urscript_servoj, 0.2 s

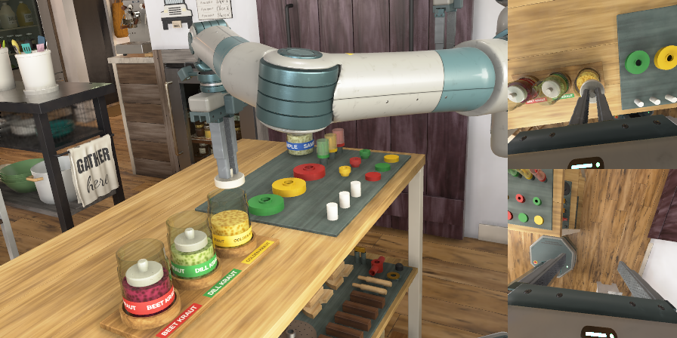R joints 117 86 -81 128 -65 116 -132, 348 -464 278, 0 0 -100, 0 -100 0, 128. L joints 103 63 -93 103 -82 97 -140, 566 414 180, -1 -1 -100, 0 -100 1, 16. Torso joints 630. Base. Camera -35 1207 532, 53 -78 -34, -84 -53 -10
servoj([2.0370, 1.4994, -1.4190, 2.2293, -1.1351, 2.0226, -2.3065]) # right
rq_move(0) # right
servoj([1.7945, 1.0994, -1.6167, 1.7955, -1.4273, 1.6940, -2.4430]) # left
rq_move(222) # left
set_torso([0.630])
set_base([0.000, 0.000, 0.0000])

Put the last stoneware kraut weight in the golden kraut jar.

servoj([2.0358, 1.5005, -1.4199, 2.2300, -1.1368, 2.0218, -2.3077]) # right
servoj([1.7841, 1.1152, -1.6253, 1.7784, -1.4492, 1.6853, -2.4789]) # left
rq_move(238) # left
set_base([0.000, 0.000, 0.0004])
